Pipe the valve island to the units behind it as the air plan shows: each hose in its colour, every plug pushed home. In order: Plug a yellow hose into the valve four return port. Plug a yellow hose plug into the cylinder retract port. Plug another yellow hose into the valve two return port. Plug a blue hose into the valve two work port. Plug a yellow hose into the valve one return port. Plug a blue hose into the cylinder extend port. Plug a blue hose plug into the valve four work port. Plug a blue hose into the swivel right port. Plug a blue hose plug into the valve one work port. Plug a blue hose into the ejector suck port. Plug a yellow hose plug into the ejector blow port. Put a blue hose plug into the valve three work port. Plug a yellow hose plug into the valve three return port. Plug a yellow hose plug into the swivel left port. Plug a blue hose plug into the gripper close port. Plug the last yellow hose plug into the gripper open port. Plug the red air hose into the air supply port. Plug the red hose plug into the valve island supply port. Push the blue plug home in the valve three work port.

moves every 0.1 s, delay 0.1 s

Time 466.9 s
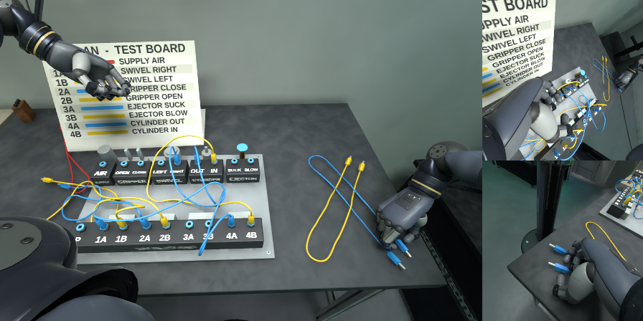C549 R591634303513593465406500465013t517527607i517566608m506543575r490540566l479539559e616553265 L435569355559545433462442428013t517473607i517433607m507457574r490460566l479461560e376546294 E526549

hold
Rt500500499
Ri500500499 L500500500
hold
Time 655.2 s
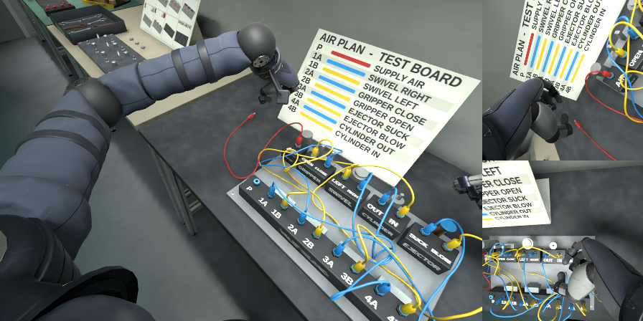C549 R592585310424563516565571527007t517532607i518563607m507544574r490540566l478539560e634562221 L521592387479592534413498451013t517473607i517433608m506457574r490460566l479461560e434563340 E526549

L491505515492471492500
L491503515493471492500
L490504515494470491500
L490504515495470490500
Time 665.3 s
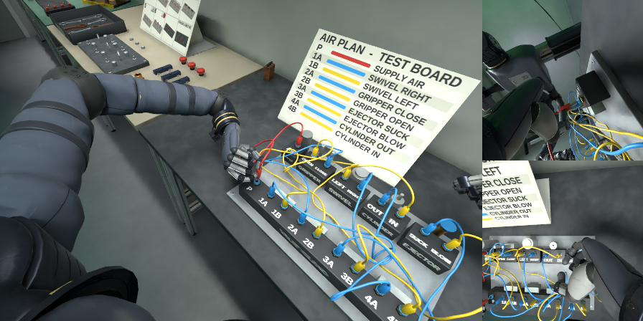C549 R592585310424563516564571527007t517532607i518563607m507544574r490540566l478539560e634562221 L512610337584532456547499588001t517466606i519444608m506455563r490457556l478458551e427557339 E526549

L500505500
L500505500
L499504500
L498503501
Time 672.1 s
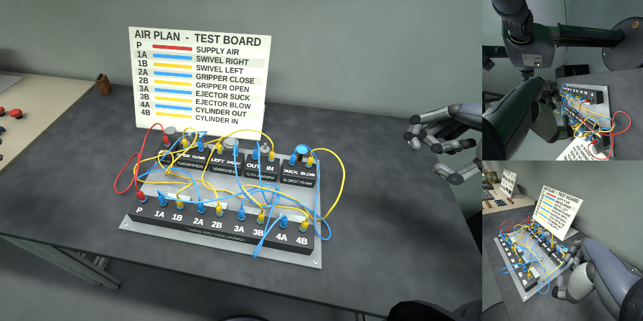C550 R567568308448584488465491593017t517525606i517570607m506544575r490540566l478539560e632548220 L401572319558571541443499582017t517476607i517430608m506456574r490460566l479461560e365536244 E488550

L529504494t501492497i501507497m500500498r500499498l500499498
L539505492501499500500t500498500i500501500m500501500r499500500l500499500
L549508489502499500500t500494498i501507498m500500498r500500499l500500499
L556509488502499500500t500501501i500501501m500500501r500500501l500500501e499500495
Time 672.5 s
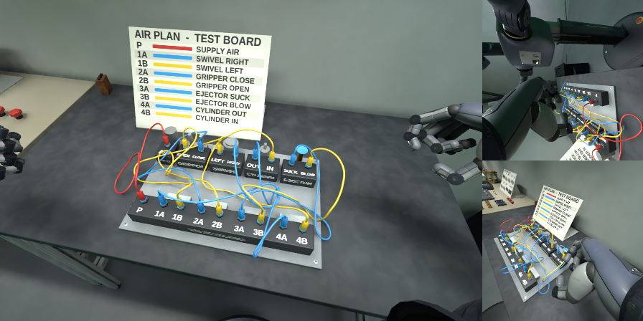C550 R567568308448584488465491593017t517525606i517570607m506544575r490540566l478539560e632548220 L412574316557571542442497582010t518470605i518435606m506456573r490460565l479461559e364537241 E488550

L560509487502498500500t500498499i500504499m500499500r501500500l500500499e501497501
L562509487502498500500t501492497i501509497m500500498r500499498l500500498e502496506
L563511486502499500500t500501501i500499501m500500501r500500501l500500501e503495511
L562511487502499499500i499496502l500500501e506492518
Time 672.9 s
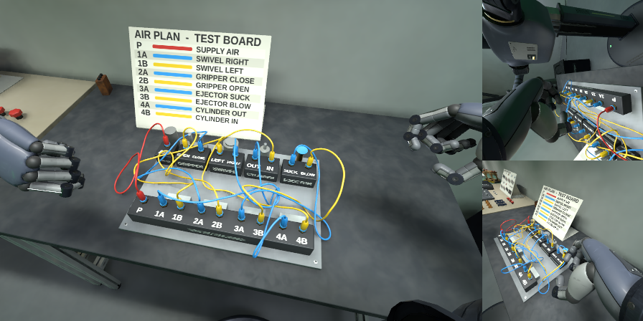C550 R567568308448584488465491593017t517525606i517570607m506544575r490540566l478539560e632548220 L437578311555570546440494580004t517467604i518439606m506456573r491460565l479461558e364536241 E488550

L560511488502498499500
L557511489502498500500
L554513489502499500500
L551514491502499499500
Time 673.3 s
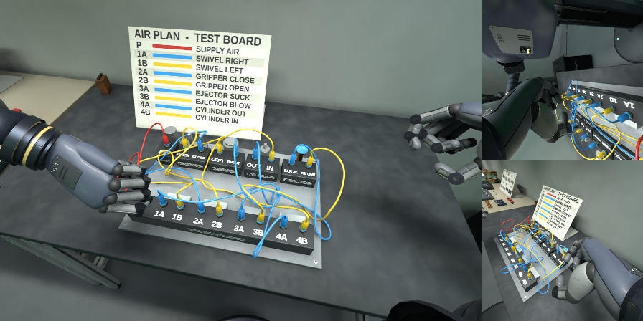C550 R567567308448585488465492593017t517525606i517570607m506544575r490540566l478539560e632548220 L463582306553569549438492578009t517470606i518436608m506456574r490460566l478461559e368531251 E488550

L547515493502499499500
L543517494
L538520496501500500500
L533523499501499500500
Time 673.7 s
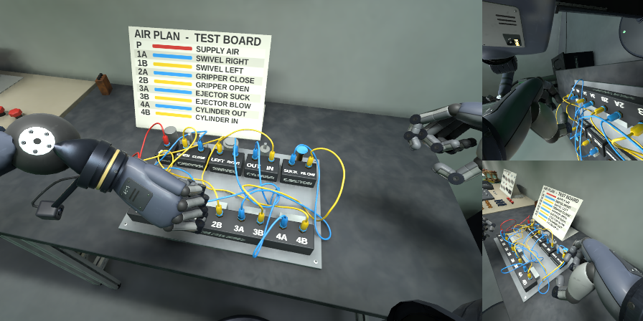C550 R567567308448585488465491593017t517525606i517570607m506544575r490540566l478539560e632548220 L483589303553567551437490577009t517470606i518436608m506456574r490460566l478461559e377527267 E488550

L525525502
L518527505501500499500
L514526507
L513523509
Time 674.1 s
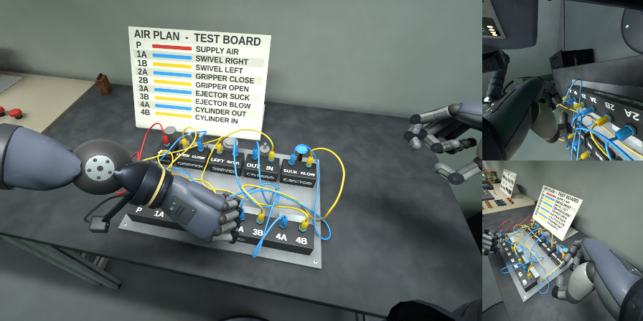C550 R567567308448584488465491593017t517525606i517570607m506544575r490540566l478539560e631548220 L495599304553567553437490577009t517470606i518436608m506456574r490460566l478461559e388527281 E488550

L512517510
L510513511
L508508512
L506505512
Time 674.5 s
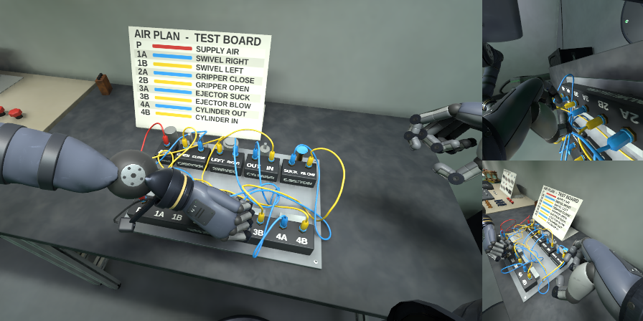C550 R567567308448584488465491593017t517525606i517570607m506544575r490540566l478539560e632548220 L500607308553567553437490577009t517470606i518436608m506456574r490460566l478461559e394532288 E488550

L504503509
L503502507
hold
L500500501
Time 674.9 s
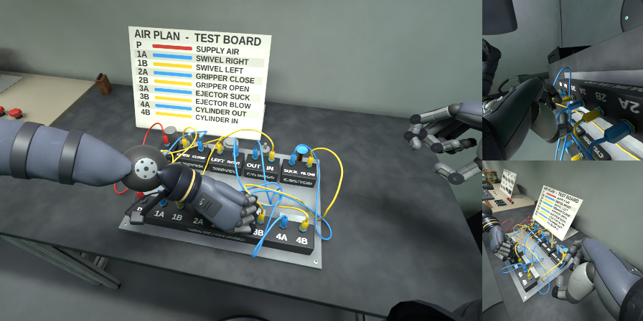C550 R567567308448584488465491593017t517525606i517570607m506544575r490540566l478539560e632548220 L502609312553566553437490577009t517470606i518436608m506456574r490460566l478461559e396535290 E488550

hold
hold
Lt500496500i500504500
L500500501t500495500i500505500
hold
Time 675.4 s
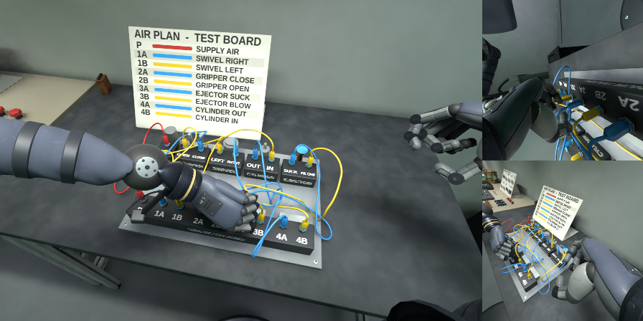C550 R567567308448584488465491593017t517525606i517570607m506544575r490540566l478539560e632548220 L502609313553566553437490577007t517469606i518437608m506457574r490460566l478461559e396535290 E488550

Li501505500
L500501500i501505500
Lt500499500i501505500
Lt500498500i500505500
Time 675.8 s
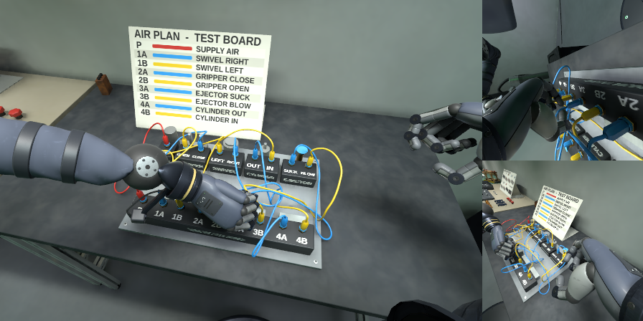C550 R567567308448584488465491593017t517525606i517570607m506544575r490540566l478539560e632548220 L502609313553566553437490577000t517465606i519443608m506457574r490460566l478461559e396535291 E488550

Lt500497500i500505500
Lt500497500i500505499
L500501500t500496500i501505499
L500503500t501496500i501505498
L500505500t501495500i501502499
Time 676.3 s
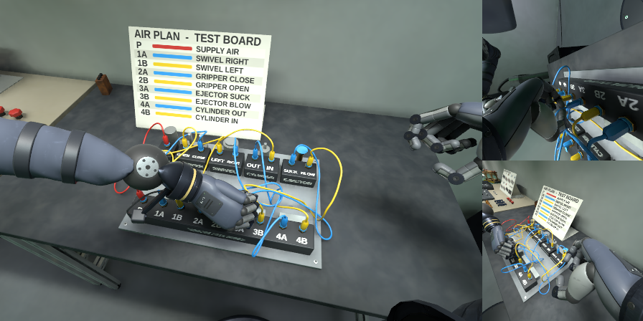C550 R567567308448584488465491593017t517525606i517570607m506544575r490540566l478539560e632548220 L502609313553566553437490577000t517463607i519448609m506457574r490460566l478461559e396535291 E488550

L500505500t501496498i501505497r500500499
L500507500t502489494i502511493m500500497r500500497l501500498
L499508501t502484489i503517488
L499508501t502483488i503517488m500500497r500500497l501500497
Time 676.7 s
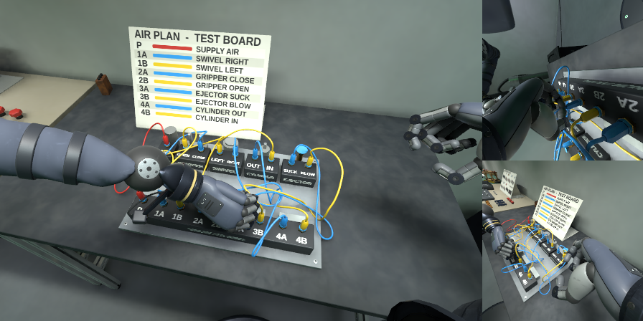C550 R567567308448584488465491593017t517525606i517570607m506544575r490540566l478539560e632548220 L503610313553566553437489577000t518461606i520449607m506457574r490460565l479461559e396536291 E488550

L499509501t502483489m500500497r500500497
Li503516489m500500497l500500498
Lm500500497r500500497l500500498
L499500501m500500497l500500498
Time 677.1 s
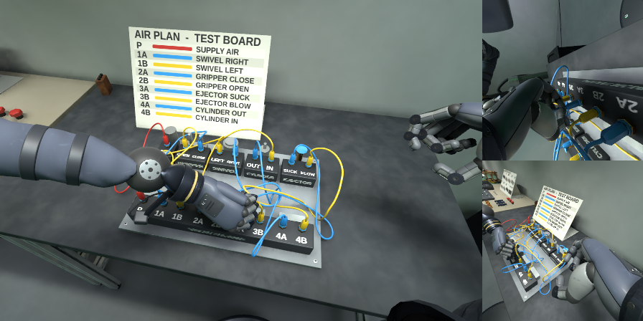C549 R567567308448584488465491593017t517525606i517570607m506544575r490540566l478539560e632548221 L503611313553566553437489577000t518460605i520450606m506456569r491460562l479461556e396536292 E488550

Lm500500497r500500497l500499498
Lm500500497r500499497l500499498
Lm500500497l500499498
Ll500499498
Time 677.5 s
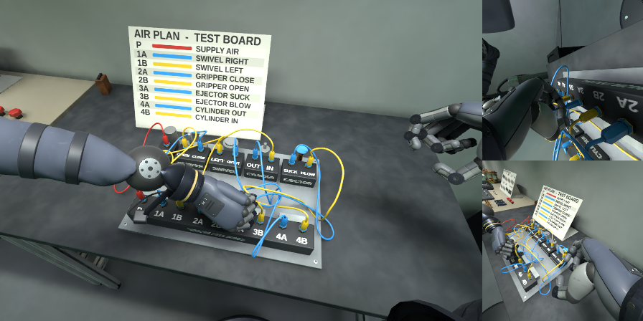C550 R567567308448584488465491593017t517525606i517570607m506544575r490540566l478539560e632548220 L503610313553567553437490577000t518460605i520450606m506456566r491460558l479460553e396536291 E488550

Lm500499498r499499499
L498502501t502485491i503513491m500499500r499499500
Lt501495497i501502497m500501503r500501502l500500502
Lt500506501i499489500m500501508r500501506l500501504
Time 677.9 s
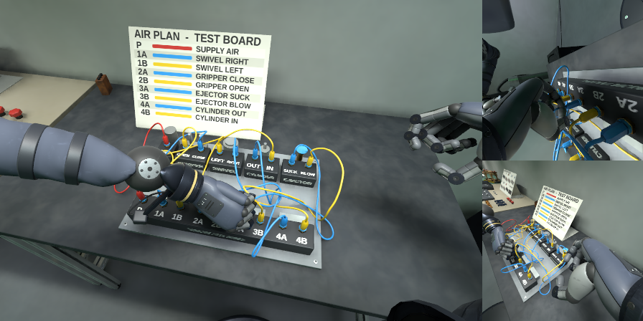C550 R567567308448584488465491593017t517525606i517570607m506544575r490540566l478539560e632548220 L503610313553566553437490577000t518460606i520450606m506456563r490458557l478459551e396536291 E488550

L499501500t499511501i498485501m500501509l501502507
L499501500t499513502i497485502
Li498492501m500499504r500500502l500501504
Lt500503500i499498500r500500502l500500502
